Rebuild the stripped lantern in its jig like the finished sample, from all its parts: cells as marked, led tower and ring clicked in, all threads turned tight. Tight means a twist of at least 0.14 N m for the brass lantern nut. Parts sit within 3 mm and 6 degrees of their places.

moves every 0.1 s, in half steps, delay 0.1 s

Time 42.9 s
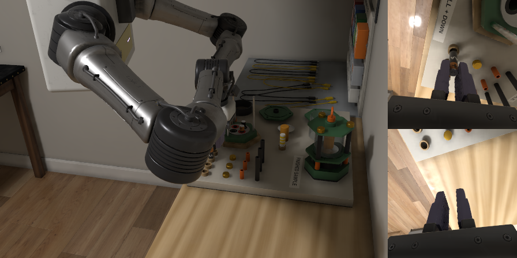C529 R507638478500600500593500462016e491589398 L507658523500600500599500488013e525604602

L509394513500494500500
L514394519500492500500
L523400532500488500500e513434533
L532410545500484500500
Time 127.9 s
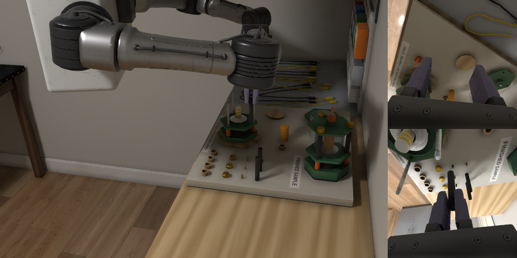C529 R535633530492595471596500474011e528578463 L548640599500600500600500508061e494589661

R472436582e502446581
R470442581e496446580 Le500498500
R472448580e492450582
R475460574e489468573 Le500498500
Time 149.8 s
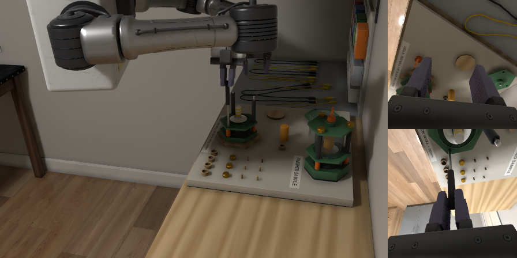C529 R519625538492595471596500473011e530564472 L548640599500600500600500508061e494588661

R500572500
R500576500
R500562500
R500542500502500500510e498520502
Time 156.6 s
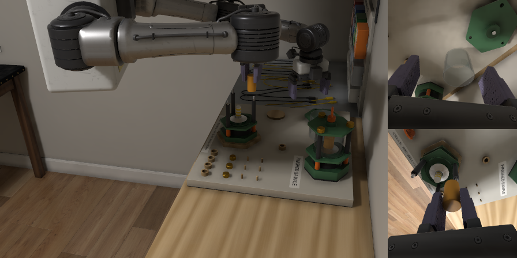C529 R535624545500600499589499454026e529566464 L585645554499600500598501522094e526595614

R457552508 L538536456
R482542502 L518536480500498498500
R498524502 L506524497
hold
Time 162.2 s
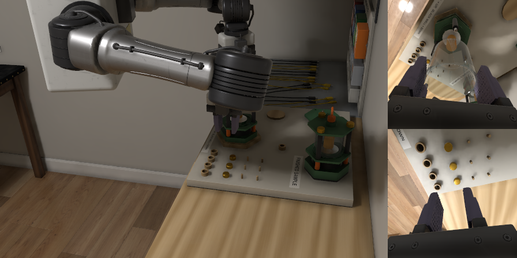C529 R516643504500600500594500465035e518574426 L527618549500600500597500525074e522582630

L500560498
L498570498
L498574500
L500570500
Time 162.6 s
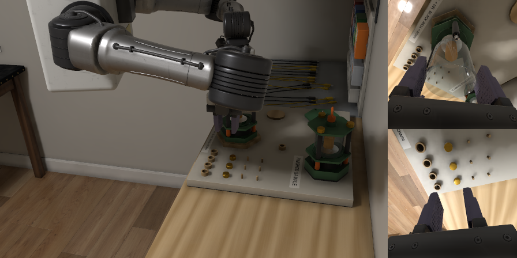C529 R516643504500600500594500465035e518574426 L527632549500600500597500525074e521589630

L500554500
L500536500
L500526500
L500520500
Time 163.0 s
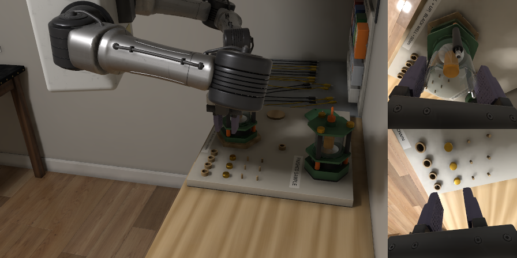C529 R516643504500600500594500465035e518574426 L527642549500600500597500525074e519595631

L500512500
hold
hold
L500500500
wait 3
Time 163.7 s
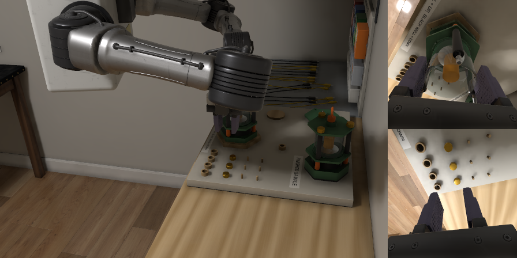C529 R516643504500600500594500465035e518574426 L527644549500600500597500525074e518597630

L500500500500500500510
hold
hold
hold
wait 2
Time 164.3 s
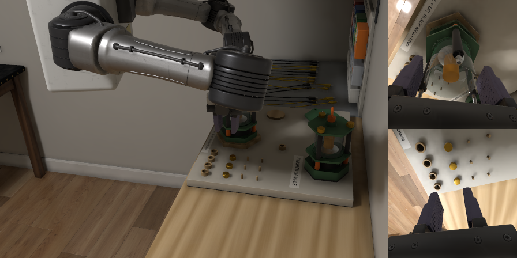C529 R516643504500600500594500465035e518574426 L527644549500600500597500525084e518597630

L500490500
L500470500
L512454505500500500464
L537454512
L566468520
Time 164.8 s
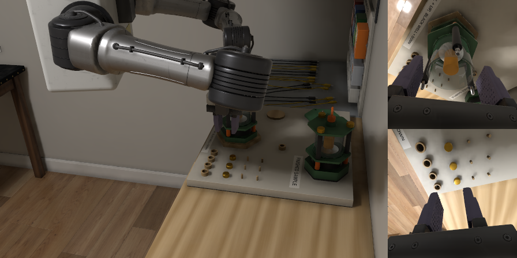C529 R516643504500600500594500465035e518574426 L528639549500600500597500524084e519594631

L592490527
L604508530
L607518533500502500500
L609524533
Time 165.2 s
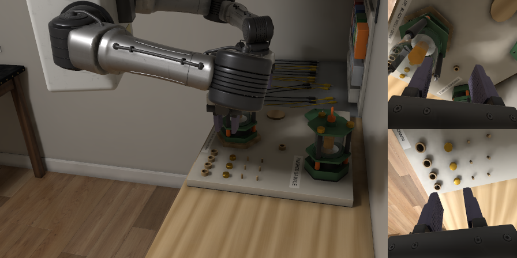C529 R516643504500600500594500465035e518574426 L546636555500600500597500525054e520590632

L609530533
L608534531e517498470
L606538530
L604540530
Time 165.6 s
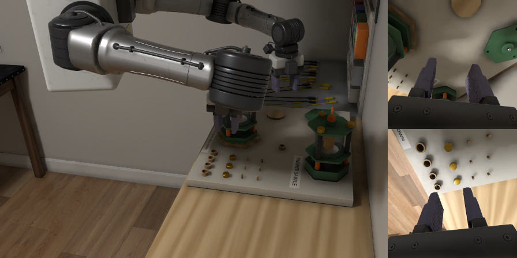C529 R516643504500600500594500465035e518574426 L569641561499600500597501524048e522590628

L602546530
L598552528
L590560525
L574564519500502498500
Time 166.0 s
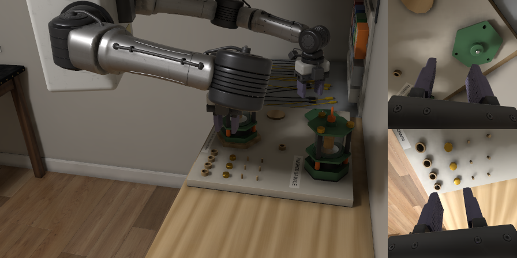C529 R516643504500600500594500465035e518574426 L590651568499600499597501524048e526592616

L543560512
L518548504
L504528500
hold
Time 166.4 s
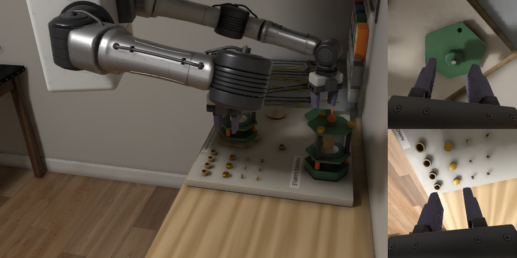C529 R516643504500600500594500465035e518574426 L600662571499600499597501523048e528596603

hold
hold
L500516500
L500532500
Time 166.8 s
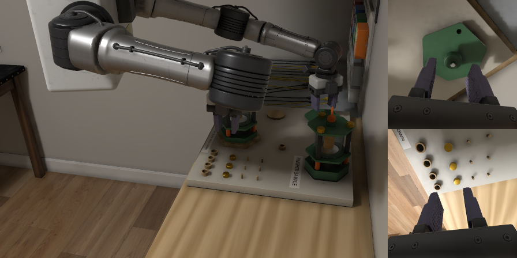C529 R516643504500600500594500465035e518574426 L601663571500600499597500523048e528597602

L500538498
L500532498
L500518500
hold
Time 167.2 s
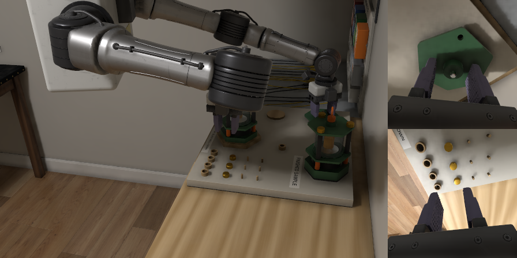C529 R516643504500600500594500465035e518574426 L601670570500600499597500523048e527600597

hold
L500500500500500500460
L500502500500500500460
L500502500500500500460
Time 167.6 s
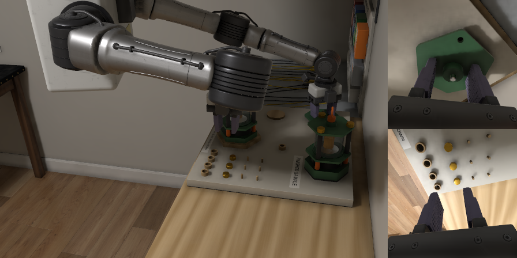C529 R516643504500600500594500465035e518574426 L601671571500600499597500523048e527600597

L500500500500500500460
L498500498500500500467
hold
L500500500
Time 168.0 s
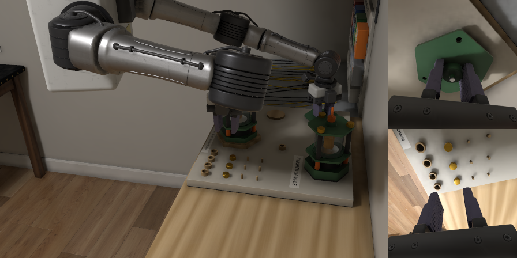C529 R516643504500600500594500465035e518574426 L601671570500600500597500523028e527600597

hold
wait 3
L500478500
L496454498
L482430494e502466562
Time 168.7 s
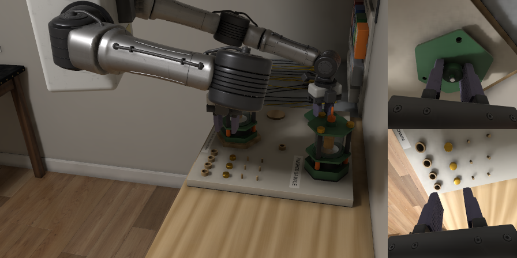C529 R516643504500600500594500465035e518574426 L600670570500600500597500523028e527600598

L463418488e496460580
L441420484
L428428477
L420434472
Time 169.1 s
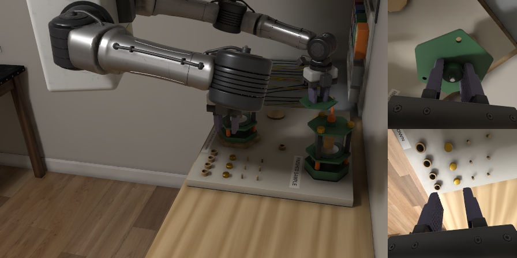C529 R516643505500600501594500465035e518574426 L594654568501600500597499523028e527593613

L416440472500498502500
L414446472
L410452471e489484535
L409456469e491484527
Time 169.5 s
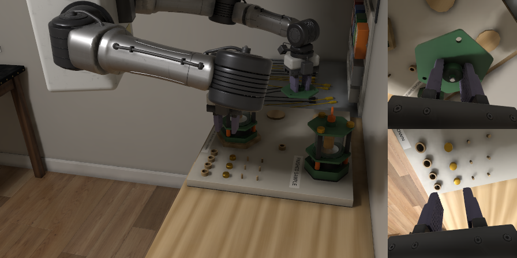C529 R516643504500600500594500465035e518574426 L576641562501600500597499524028e523589625

L409458469e492490521
L407462467e494492516
L405466467
L405470467
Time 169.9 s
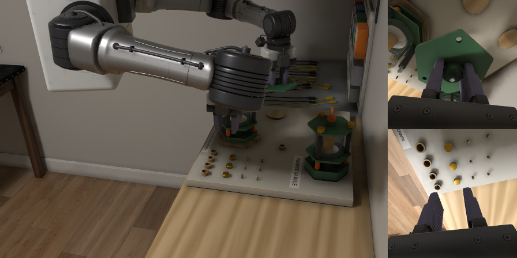C529 R516643504500600500594500465035e518574426 L557632556501600500597499524028e522586630

L403476466
L403486466
L411498469
L440516478
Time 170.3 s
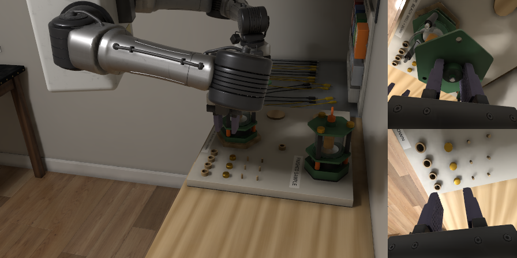C529 R516643504500600500594500465035e518574426 L536627549501600500597499524028e522587630

L471528489500498502500
L490522495
hold
hold
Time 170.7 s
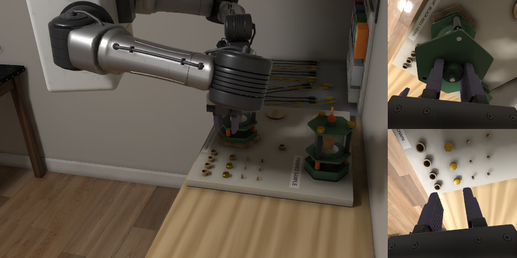C529 R516643504500600500594500465035e518574426 L528631547500600500597500525028e522591628

hold
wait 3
L502514502500504500500
L502526502498506500500
L500530502
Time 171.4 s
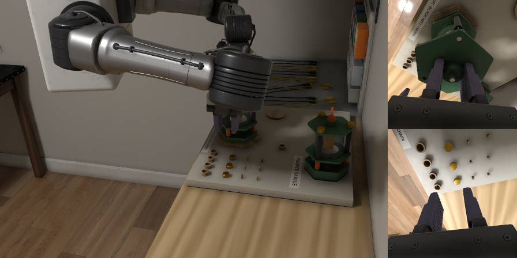C529 R516643504500600500594500465035e518574426 L528632546500600500597500524028e521591628

L500524500
L500514500500498500500
L500506502500496500500
hold
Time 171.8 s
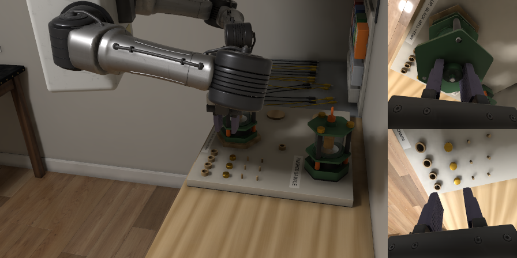C529 R516643504500600500594500465035e518574426 L528637547500600499597501523028e520594628

hold
L498500500502504500500
L498500500502508500500
L500500498
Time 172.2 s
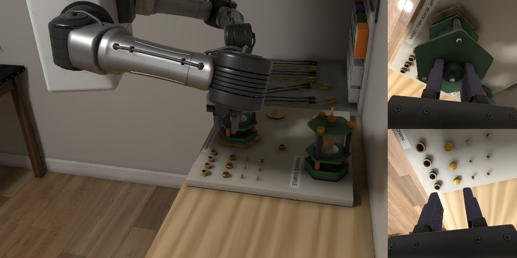C529 R516643504500600500594500465035e518574426 L528638547500600499597501523028e520594628

hold
L502500498500498500500
L502500498500494500500
L502500500500494500500
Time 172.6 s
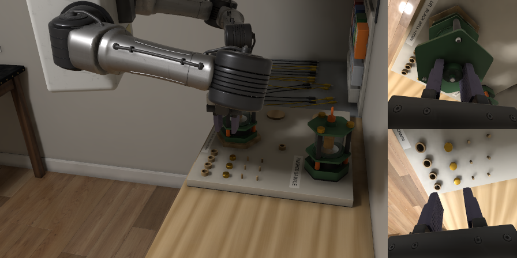C529 R516643504500600500594500465035e518574426 L528638547500600500598501521028e520594628

L502500502
L502500502498502498500
L502500502500506498500
L500504502
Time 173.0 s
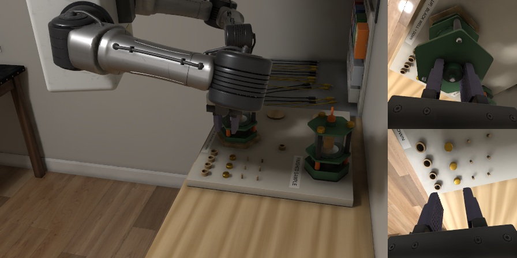C529 R516643504500600500594500465035e518574426 L528638547500600499597500522028e520594628

L500506500500500500500
hold
L500502500500498500500
hold
hold
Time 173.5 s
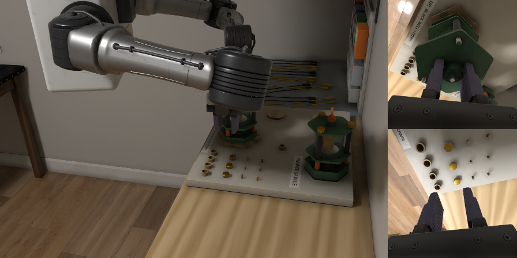C529 R516643504500600500594500465035e518574426 L528639547500600499598500521028e520594628

L500502500500500500514
hold
hold
hold
L500498500
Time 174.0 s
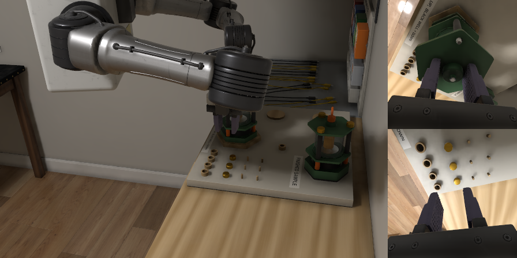C529 R516643504500600500594500465035e518574426 L528639547500600499598500522042e520594628

R502494502500494500500 L500478500e506482501
R502492504500484500500 L500458502
R505506513500462500500 L504454520
R506530519500438500500 L506464543500502500500
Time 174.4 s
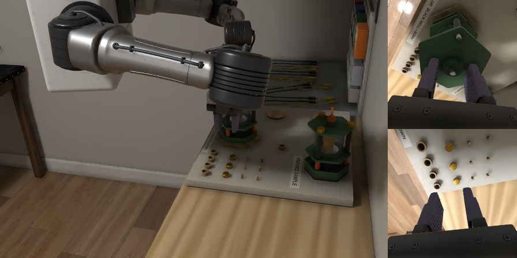C529 R517642505500600500596500470035e518573426 L528634547500600499598500522042e521591628

R508548525500420500500 L511484575500504500500
R509554527500412500500e518512544 L514502600500506500500
R509556527500408500500 L515514610500508500500
R509556527500408500500 L515520610500508500500
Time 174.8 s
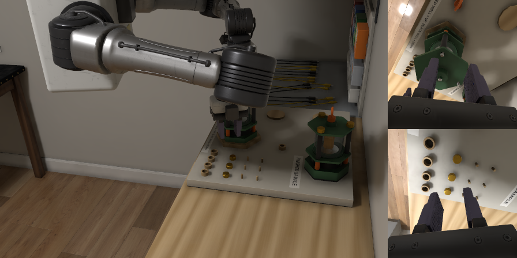C529 R518650509500600500597500524035e521576433 L530630561500600499598500519042e514587642

R510558525500410500500 L516524608500506500500
R508558523500416500500 L514524608502506500500
R506552517500440498500 L514526608502508500500
R503542508500466498500e504516522 L516528606500508500500
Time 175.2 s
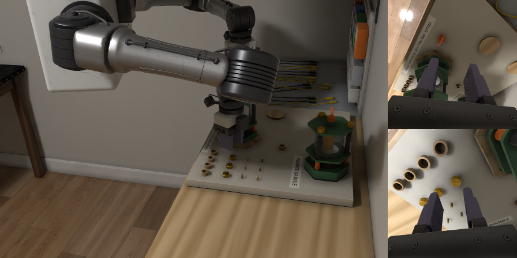C529 R520663515499600500563501578035e524580442 L534635584500600499599500514042e499585659

R500524502e503506514 L516532604500506500500
Re502500504 L513536598500506500500
R502500500500500500500 L509534573
L506530547502502500500
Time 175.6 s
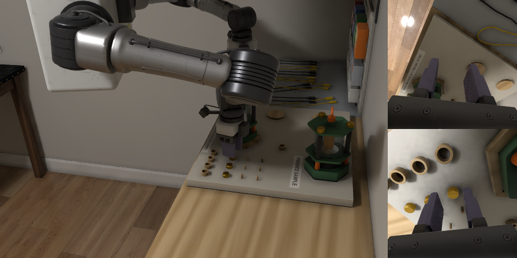C529 R521669516500600500550500586035e525582446 L537641606500600499600500509042e485582669

L504518522
L503506506
hold
hold
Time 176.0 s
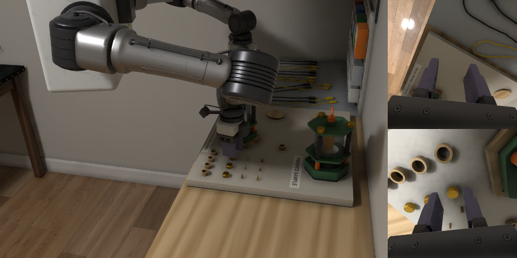C529 R521669516500600500550500587035e525582446 L538646613500600500600500508042e482582670

hold
hold
R500512500
R500522500
R500526500
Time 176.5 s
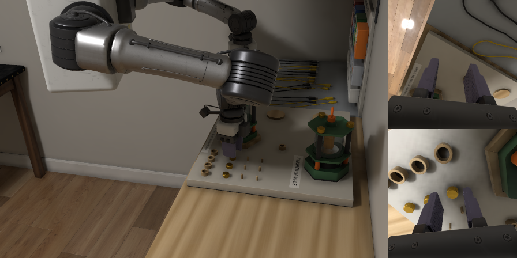C529 R521669516500600500550500587035e525582446 L538645613500600500600500508042e482582670

R500522500
R500514500
R500506500
hold
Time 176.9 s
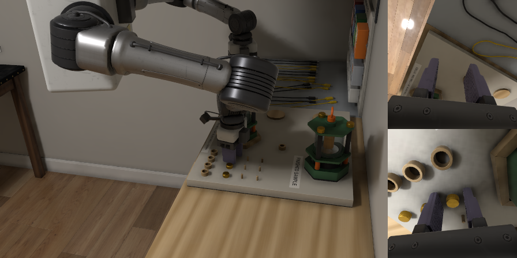C529 R521674516500600500550500587035e524585446 L538645613500600500600500508042e482582670

R500500500500500500478
hold
hold
hold
hold
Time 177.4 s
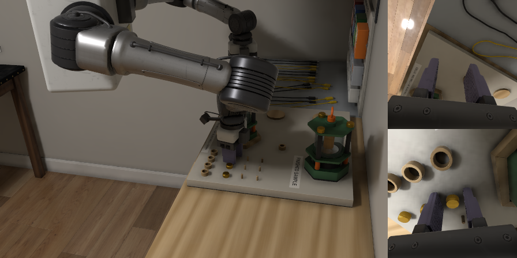C529 R521674516500600500550500587033e524585446 L538645613500600500600500508042e482582670

hold
hold
hold
R500500500500500500494
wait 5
R500478500
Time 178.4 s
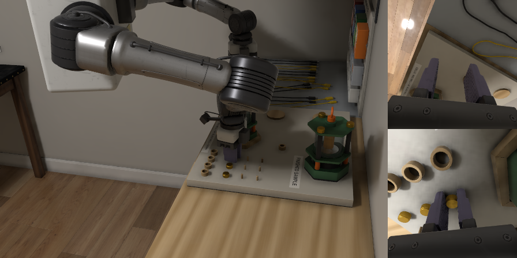C529 R521674516500600500550500587018e524585446 L538645613500600500600500508042e482582670

R500452500
R502424498 L500500500
R500406500
R502396502500496500500
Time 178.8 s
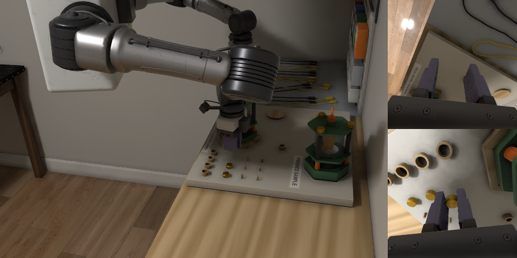C529 R521662516500600500550500586018e525580444 L538645613500600500600500508042e482582670

R505396509500488500500e503424494 Le500498500
R516404522500464502500
R525414537500440502500
R532432547500424500500
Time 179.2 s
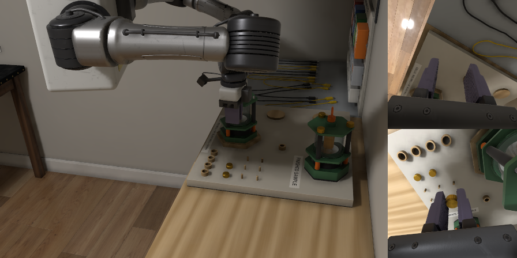C529 R523641519500600500533500594018e526564443 L538646613500600500600500508042e482582670

R533448551500416500500
R535464552500412500500
R535472552500412500500e508486547
R535480554500412500500e507492549
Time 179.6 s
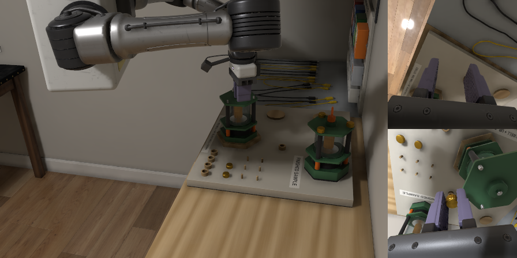C529 R530631530500600500473500596018e527557452 L538646613500600500600500508042e482582670

R535488554502412500500e507504551
R533498549502416500500e506508545
R530506543500426498500
R519518528500450498500
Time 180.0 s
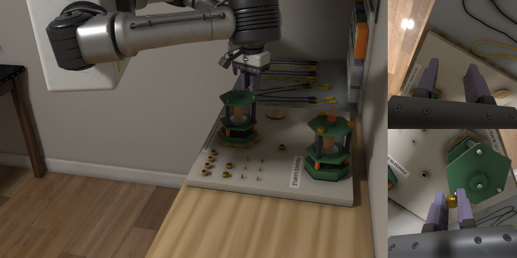C529 R537629541499600500422500563018e529557462 L538645613500600500600500508042e482582670

R509528515500474500500
R502522504500490500500
R502508500
hold
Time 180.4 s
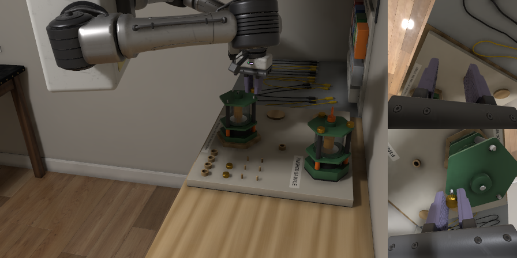C529 R539633544500600500412500548018e529561467 L538646613500600500600500508042e482582670

hold
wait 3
R500510500
R500520500
R500524500
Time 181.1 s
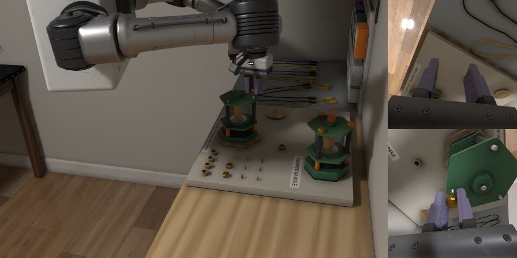C529 R539634543500600500412500548018e529561467 L538646613500600500600500508042e482582670

R500518500
R500510500
hold
hold
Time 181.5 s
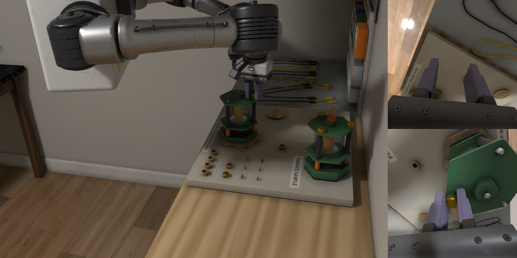C529 R539637543500600500412500548018e530564467 L538645613500600500600500508042e482582670

R500502500500548500500
R500502500500594500500e500496502
R500502500500614500500
R500502500500616500500
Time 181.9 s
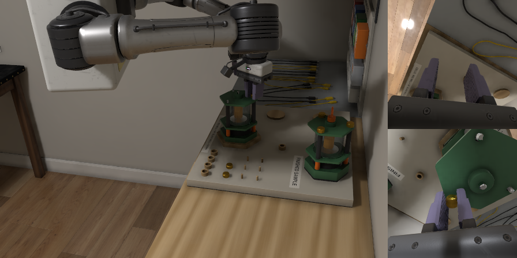C529 R540637543500600500440500580017e530564467 L538645613500600500600500508042e482582670

R500502500500616500500e500500500
R500502500500616500500
R500502500500616500500e500494502
R500502500500616500500
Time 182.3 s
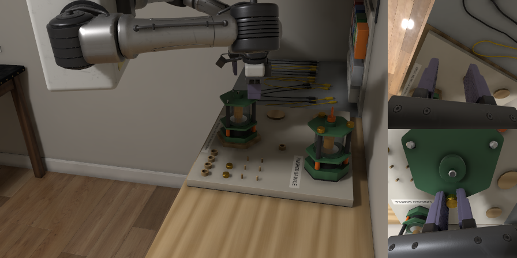C529 R540637543500600500521500598017e530563467 L538646613500600500600500508042e482582670

R498502500500616500500
R498500500500616500500e500494502
R500500500500614500500
R500500502500616500500
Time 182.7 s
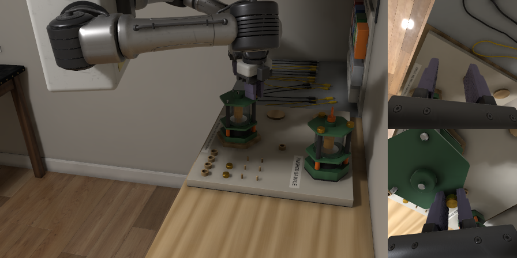C529 R540637543500600500587500549017e530562467 L538646613500600500600500508042e482582670

R500500502500616500500e500496502
R500500502500616500500
R500500500500616500500
R500500500500616500500e500494502
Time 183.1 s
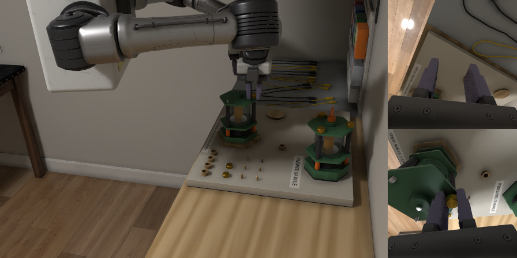C529 R539637543500600500595500468017e530562468 L538645613500600500600500508042e482582670

R500500500500616500500
R500500500500614500500
R500500500500614500500e500496502
R502500500500616500500
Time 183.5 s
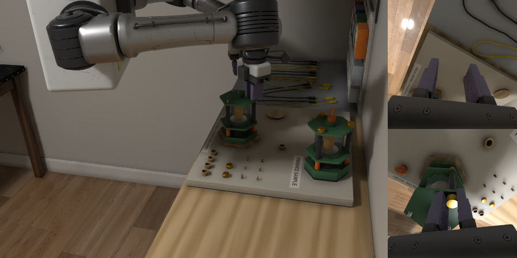C529 R539637543500600500539500408017e530561468 L538646613500600500600500508042e482582670

R502500500500616500500
R500500500500616500500e500496502
R500500500500616500500
R500500500500616500500e500490504
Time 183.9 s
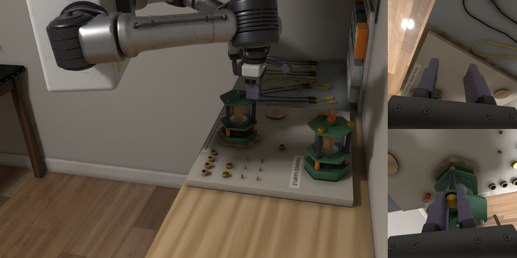C529 R539637543500600500456500410017e529561468 L538646613500600500600500508042e482582670

R500500500500614500500
R500500500500608500510
R500500500500570500508
hold
